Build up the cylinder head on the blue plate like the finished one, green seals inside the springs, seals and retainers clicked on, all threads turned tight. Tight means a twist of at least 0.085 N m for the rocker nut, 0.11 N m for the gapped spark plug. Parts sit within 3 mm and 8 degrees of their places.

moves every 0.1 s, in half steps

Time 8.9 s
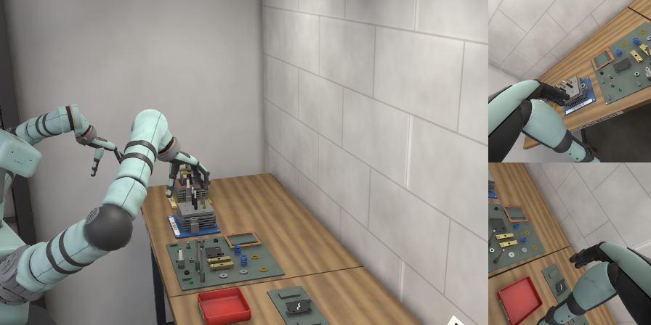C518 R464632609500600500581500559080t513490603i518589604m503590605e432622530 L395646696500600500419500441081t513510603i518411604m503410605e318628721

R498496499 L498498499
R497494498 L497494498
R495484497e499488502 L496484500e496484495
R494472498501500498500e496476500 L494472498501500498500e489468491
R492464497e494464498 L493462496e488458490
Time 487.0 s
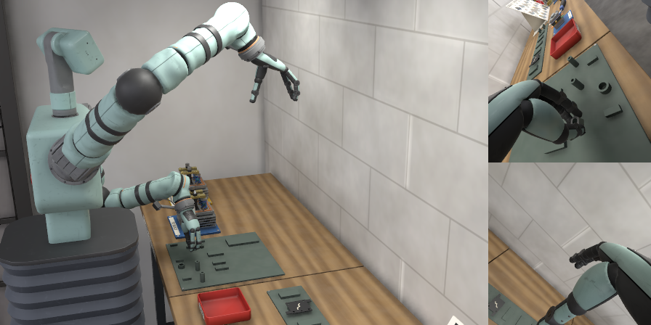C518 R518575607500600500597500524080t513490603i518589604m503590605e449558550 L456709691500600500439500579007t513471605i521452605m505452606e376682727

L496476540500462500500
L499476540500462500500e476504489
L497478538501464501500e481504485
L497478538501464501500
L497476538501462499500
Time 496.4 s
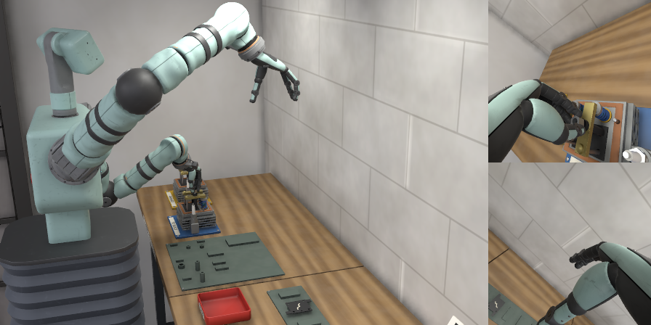C518 R518575607500600500597500524080t513490603i518589604m503590605e449558550 L455684753500600500457500410007t513471605i521451606m505453605e381679734

L499498501500546500500m500505497
L499498501500588500500t501486495m500506497
L497498503499606499500t502485495
L496496501499610499500t503483494i497509496m500508496
L497496500500612500500t503482493i497510496e450430566
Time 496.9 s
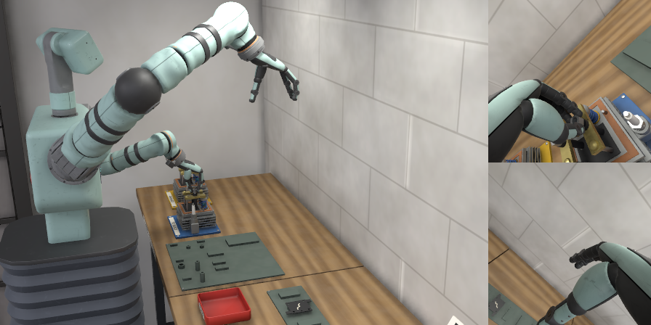C518 R518575607500600500597500524080t513490603i518589604m503590605e449558550 L455685753499600500404499474006t513470604i521451606m505452605e364664758

L499496499500610500500i497511496
L499496499499608499500e500450541
L499496499499608499500
L499496499500610497500e547472527
L499496499500610497500
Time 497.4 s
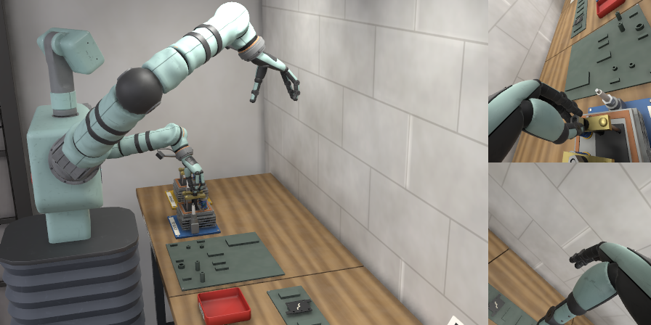C518 R518575607500600500597500524080t513490603i518589604m503590605e449558550 L455685753500600500429500570005t513470604i521451606m505452605e366651769

L497496497500610500500e579478516
L497494497500610500500
L497496497501610499500t503484494m499510495
L496496496501608499500t502488496i497509497m499508497
L494494497500608500500t501496499i499503499m500503499
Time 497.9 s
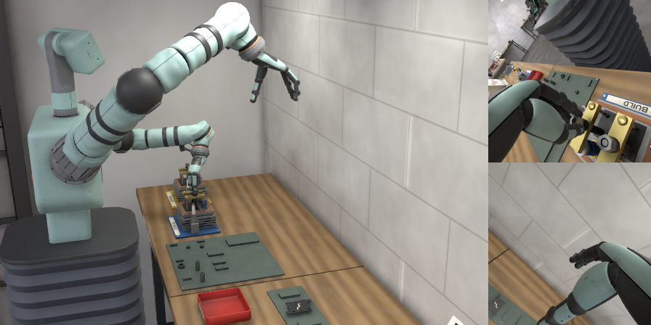C518 R518575607500600500597500524080t513490603i518589604m503590605e449558550 L455685753500600500526500597006t512471604i521453606m504452605e389643772

L496494498500594500500t500500499i500499500m501499500
L497496500503516500500t501500500i501498500m501498500e514484503
L496496498503432500500t501501500i500497500m501497500
L494496500500396500500t500502500i500497500m500497500e423532503
L496496501499388499500t501504500i500493500m500494500
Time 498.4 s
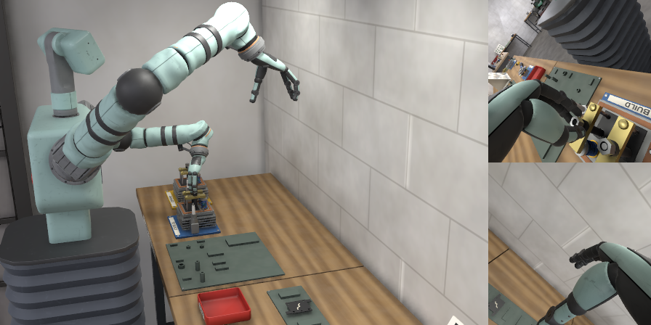C518 R518575607500600500597500524080t513490603i518589604m503590605e449558549 L454685753499600500499500600013t512474605i521448606m505448606e388642773

L497498500500388500500t501506500i499493500
L500498500500388500500t501504500i499496499e411522493
L501496499500388497500t500501500
L501496499500388497500e425516485
L499494499501388499500e440516483
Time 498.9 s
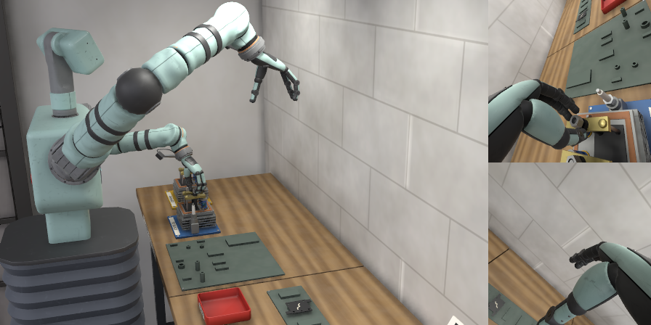C518 R518575607500600500597500524080t513490603i518589604m503590605e449558550 L455685753498600501413498550021t512478605i521444605m505444606e365647771

L497494500500388497500
L499496499500388497500e482538473
L500496497500388497500
L500494500500388497500e534564454
L500494500501388499500
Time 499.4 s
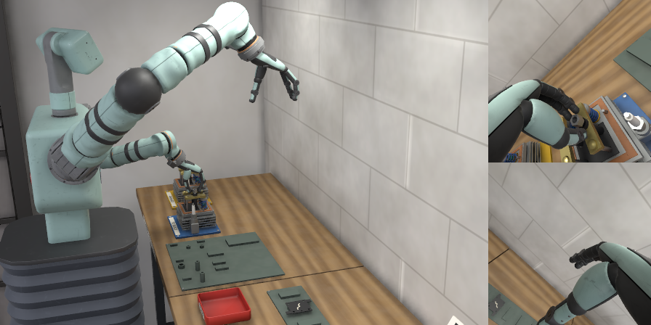C518 R518575607500600500597500524080t513490603i518589604m503590605e449558550 L454685753499600499414498449021t512477605i521443605m505444606e364658763

L500496500501388499500e577584419
L500494497503396497500
L499494496503434500500
L497494497503476500500
L496496501
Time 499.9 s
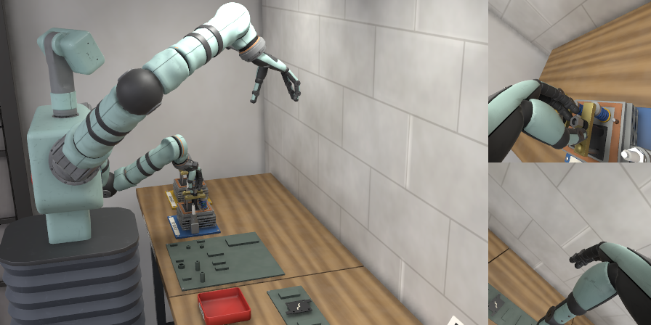C518 R518575607500600500597500524080t513490603i518589604m503590605e449558550 L455684753500600500458500409021t512477605i521443605m505444606e379675744

hold
hold
hold
Lt500494500i499505500m500506500
hold
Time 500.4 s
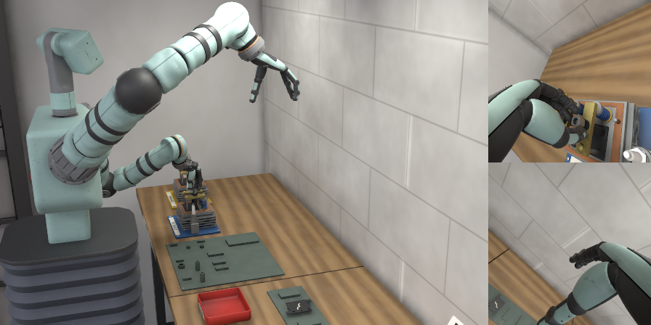C518 R518575607500600500597500524080t513490603i518589604m503590605e449558550 L455685753500600500458500409016t512475605i520446605m505447606e379675744

Lt500494500i500505500m500506500
Lt500495500i500505500m500506500
Lt501500500i500505500m500506500
Li500501500m500504500
Lt501491498i499503499m500503498
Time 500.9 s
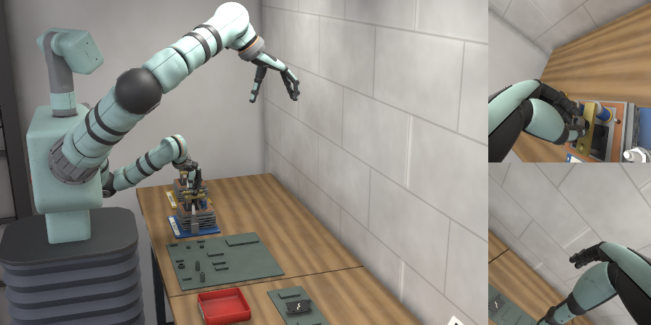C518 R518575607500600500597500524080t513490603i518589604m503590605e449558550 L455684753500600500458500409009t513473605i520450606m506453606e379675744

Lt501484494i499506497m499505496
Lt501481493i499507497m499505496
hold
L499496501500524500500i498508497m500506497
L500496503500570500500t502483493i498509497
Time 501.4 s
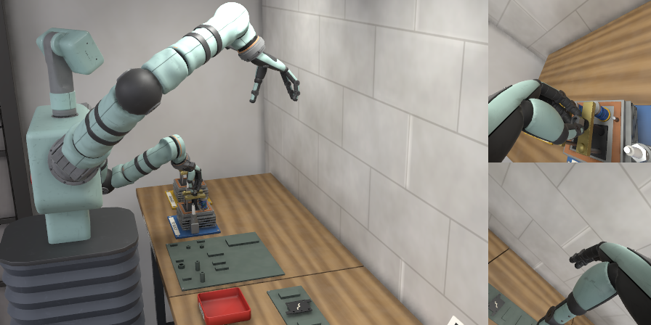C518 R518575607500600500597500524080t513490603i518589604m503590605e449558550 L455685753499600500445500416006t512470604i520450605m505453605e377673747

L500496503499600499500
L499496501499610499500
L499496499499612499500e442420558
L499496499499610499500
L500494497499610499500e488440536
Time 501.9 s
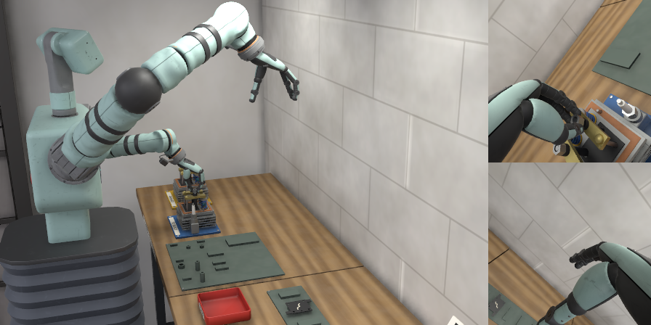C518 R518575608500600500597500524080t513490603i518589604m503590605e449558550 L455685753499600500400499504006t512469604i521450605m505453605e361649769

L500494497500610500500
L499494499500610497500e536472521
L497494497499610499500
L497494497500610500500e573496508
L497494497499610499500
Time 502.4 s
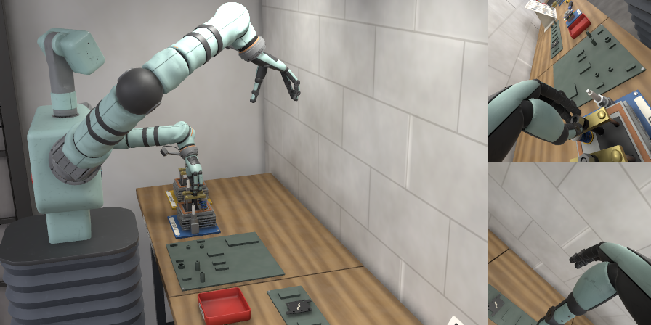C518 R518575607500600500597500524080t513490603i518589604m503590605e449558550 L455685753499600500454500589006t511469604i521450605m505452605e372643774

L496494496499610499500
L496494496501610499500
L494494497501608499500t502492497i499505498m500504498
L494494497500608500500t501500500i500499500m500501500
L494494497501560501500t501501500m500499500
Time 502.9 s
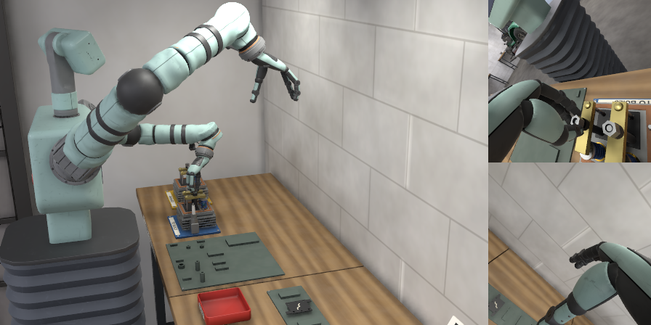C518 R518575607500600500597500524080t513490603i518589604m503590605e449558550 L455685753500600499550501587008t511471604i521449605m505452605e396638773

L494494500503470500500t500501500i500498500m500498500
L493496501503410500500t500501500i500498500m500497500e433524505
L494498503500390500500t500501500i500496500m500496500
L496498501500388500500t502504500i500496500m500493500
L497498500500388500500t502505500m500493500
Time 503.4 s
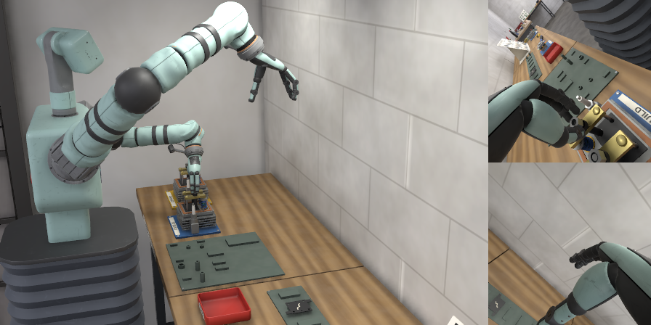C518 R517575607500600500597500524080t513490603i518589604m503590605e449558549 L454685753499600501469499595017t511475604i521445605m505445605e380641774

L500498500499388499500t502504500m500494499e412510497
L501498499500388497500m500499500
L500496500501388499500e432504492
L499494499500388497500
L497496497500388497500m500501500e471528481
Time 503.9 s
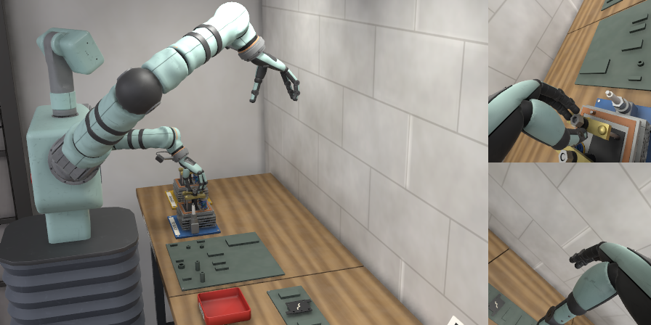C518 R518575607500600500597500524080t513490603i518589604m503590605e449558550 L454685753498600501402498520022t513478604i521444605m505443605e361642773

L499494496500390497500
L501494499500388497500e522564465
L501496499500388497500
L500494500501388499500e565582441
L500494500501388499500
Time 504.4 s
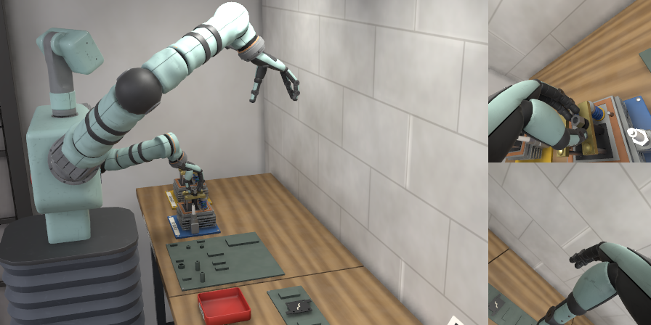C518 R518575607500600500597500524080t513490603i518589604m503590605e449558550 L455685753499600498434498425022t513478604i521444605m505443605e369660762

L500494497504414499500
L497494497504458499500
hold
hold
hold
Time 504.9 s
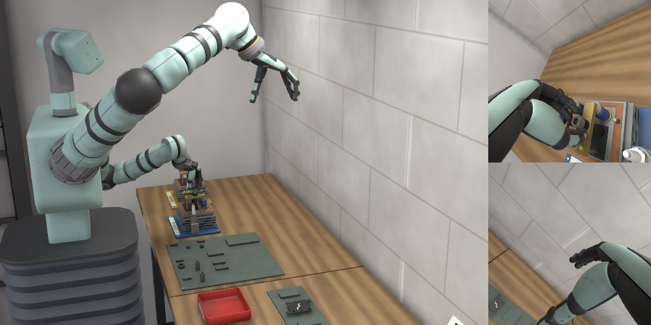C518 R518575607500600500597500524080t513490603i518589604m503590605e449558550 L455684753500600500458500409022t513478604i521444605m505443605e378670751

L499498501
hold
L501498499
L500498500
hold
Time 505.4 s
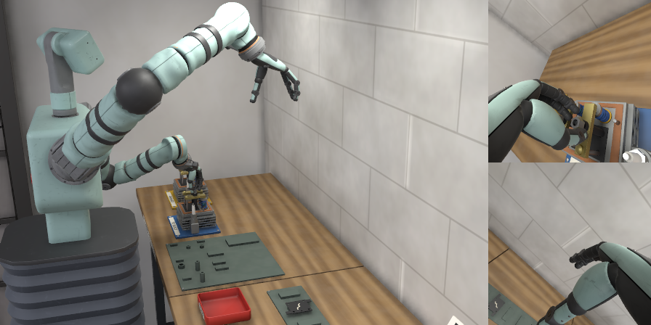C518 R518575607500600500597500524080t513490603i518589604m503590605e449558550 L455685753500600500458500409022t513478604i521444605m505443605e379670751

hold
hold
hold
L499500499t500498500i499503500m500503500
Lt500496500i499505500m500505500
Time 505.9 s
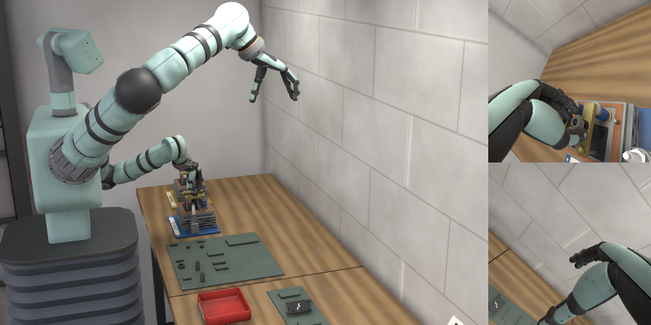C518 R518575607500600500597500524080t513490603i518589604m503590605e449558550 L455685753500600500458500409019t513477604i520445605m505445605e378670751

Lt500496500m500505500
Lt500496500i500505500m500505500
Lt500496500i500505500m500505500
Lt500501500i500505500m500505500
Li500502500m500505500
Lt500498499m500501499
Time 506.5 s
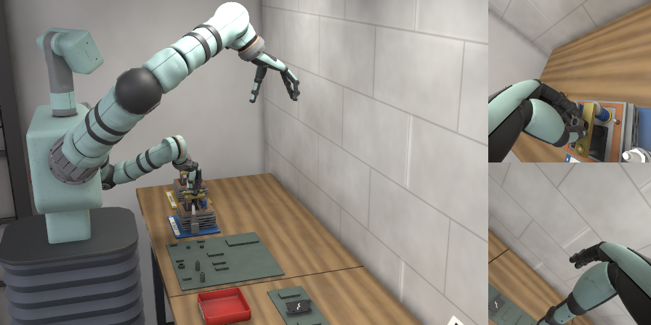C518 R518575607500600500597500524080t513490603i518589604m503590605e449558550 L455685753500600500458500409011t513475605i520451606m505453606e378670751

Lt500491498i499505498m500503498
Lt501486496i499507497m500505497
L499496499500506500500
L497496500500546500500
L497498500500588500500
L497496500499606499500t502488496i498507497m499506497
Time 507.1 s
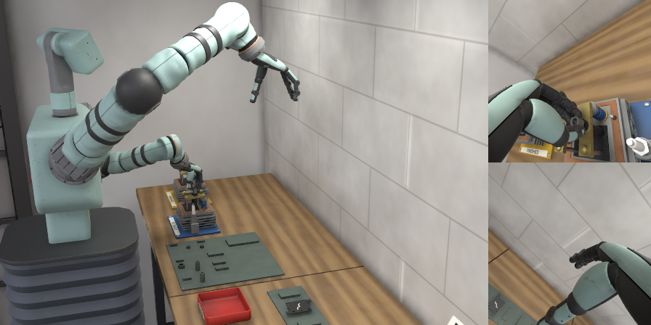C518 R518575607500600500597500524080t513490603i518589604m503590605e449558550 L455685753499600501430500428007t513472604i521452605m506453605e371660762

L497496500499610499500t502486496i498508497e436414558
L499496499499612499500t502485495i498510497m499507497
L499496499499612499500t501484495i498511496e479428536
L499496499499610499500t501485495
L500496500499610499500e525466518
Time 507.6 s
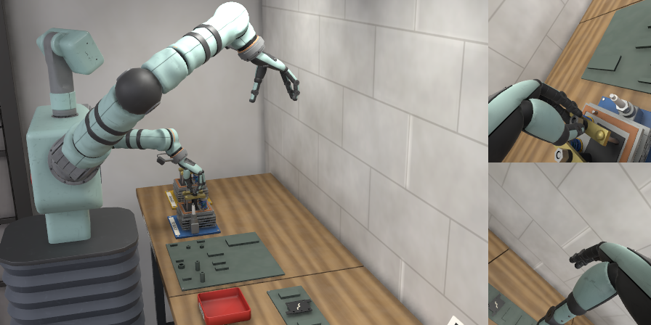C518 R518575607500600500597500524080t513490603i518589604m503590605e449558550 L455685753499600501403499525005t514470604i521452605m504454605e362639775

L500494500499610499500
L500494500499610499500e564506503
L500494500499610499500
L499494499500610500500
L500494497500610500500
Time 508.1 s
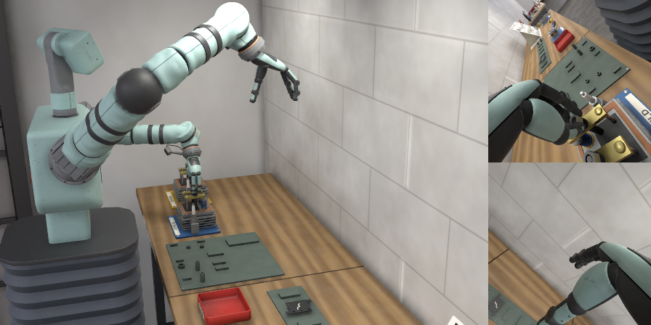C518 R518575607500600500597500524080t513490603i518589604m503590605e449558550 L455685753500600500473500596004t515470604i521452605m504454605e379638776

L497494497500612500500t499490497i497508497m500505497
L497494497500610500500t500497499i499503499m500502499
L497494497500594500500t500501500i500499500m500499500
L497494497501518499500t500501500i501499500
L496494498503434500500t500502500i500498500m500498500e455514507
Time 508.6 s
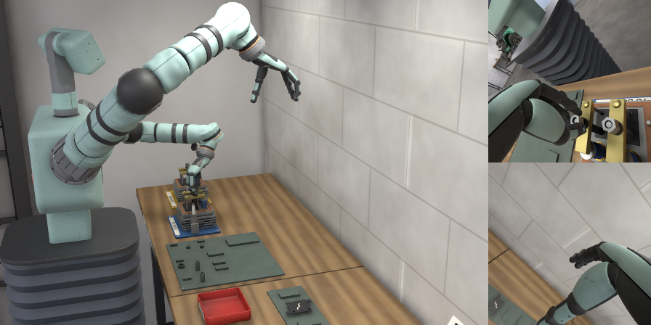C518 R519575607500600500597500524080t513490603i518589604m503590605e449558550 L455685753500600500546500589008t515472604i522450606m504453605e396636774

L494496500501396501500t500502500i500498500m500497500
L496498501500390500500t500505500i499493500m500492500
L499498501499390499500t499506500i499494500m501491500
L500498500499390499500t499504500i499496500m501492500e412502503
L501498499500388500500t499501500m501497500
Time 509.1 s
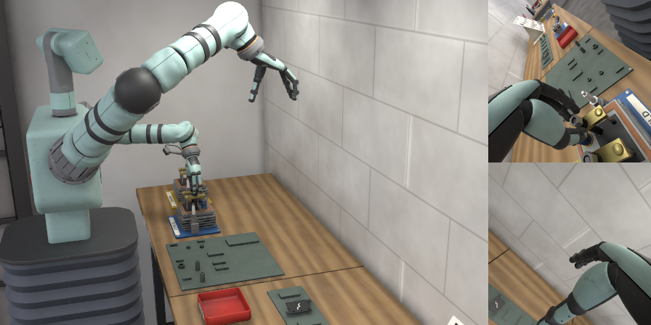C518 R518575607500600500597500524080t513490603i518589604m503590605e449558550 L455685753499600500449499586022t514478604i521444606m504443605e373638776

L501496499501388499500m501500500e431488499
L499496499500390497500m501502500
L497496497500392497500e463512490
L497498494499392499500
L500496497500388497500
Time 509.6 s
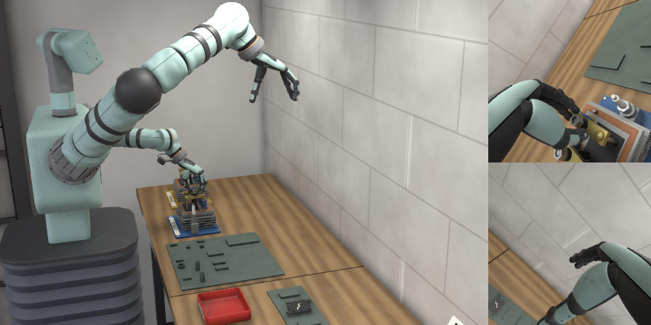C518 R518575607500600500597500524080t513490603i518589604m503590605e449558550 L454685753498600500400498500021t513478604i521444606m506444605e361640774

L501496499501388499500e532576464
L501494499501388499500
L500496500503388500500
L499496499503396500500
L500494497503438500500
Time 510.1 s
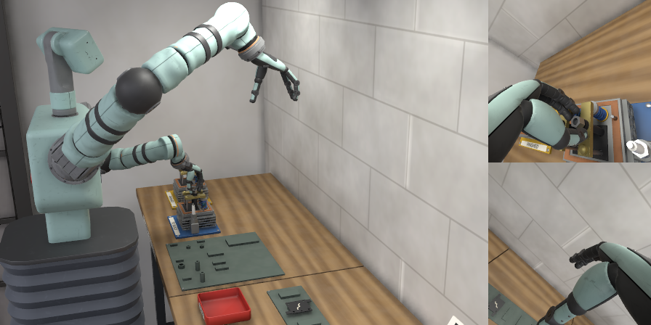C518 R518575607500600500597500524080t513490603i518589604m503590605e449558550 L455685753500600499449499414021t513478604i521444606m506444605e376661760

L500494497503478500500
hold
hold
hold
hold
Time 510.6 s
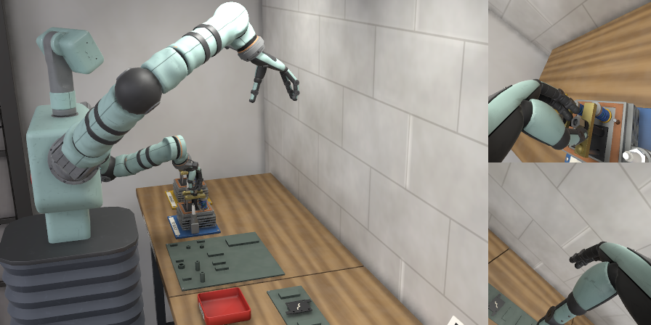C518 R518575607500600500597500524080t513490603i518589604m503590605e449558550 L455685753500600500458500409021t513478604i521444606m506444605e379665757

Lt500495500i499507500m500505500
hold
Li500507499m500505500
Lt499496500i500507499m500505500
Lt500501500i500506500m500505500
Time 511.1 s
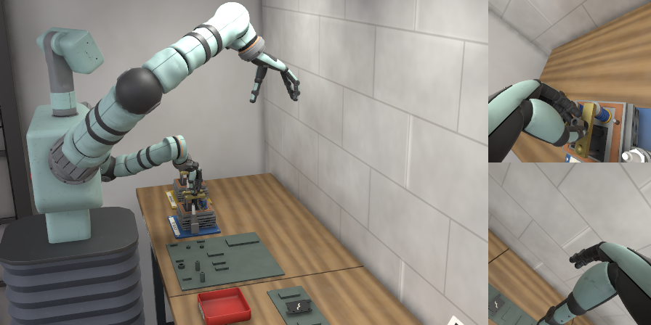C518 R518575607500600500597500524080t513490603i518589604m503590605e449558550 L455685753500600500458500409011t513474605i520451606m506450606e379665757

Lt500499500i500501500m500502500
Lt500493498i499503498m499503498
Lt501485495i498505497m499505497
Lt502481493i498508496m499507496
hold
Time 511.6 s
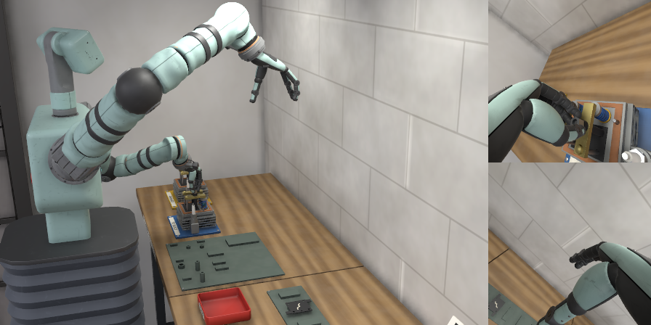C518 R518575607500600500597500524080t513490603i518589604m503590605e449558550 L455685753500600500458500409007t513472604i520452605m505452605e379665757

L497498500500524500500i498509497m500507497
L497498503500568500500
L497496503499600499500t501486495i498508497
L499496501499610499500t501484495i498509497
L497498500500612500500t501484494
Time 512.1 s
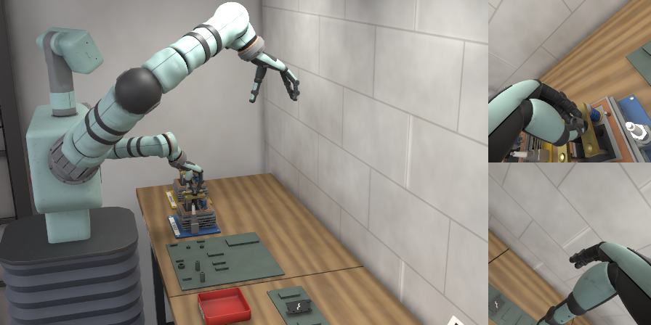C518 R518575607500600500597500524080t513490603i518589604m503590605e449558550 L455685753499600500412499453007t513471604i520452605m505452605e366647771

L497498500500612500500e466422534
L497496500499612499500i498510496
L499496501500610497500e511452520
L499496501500608497500
L500496500499608499500
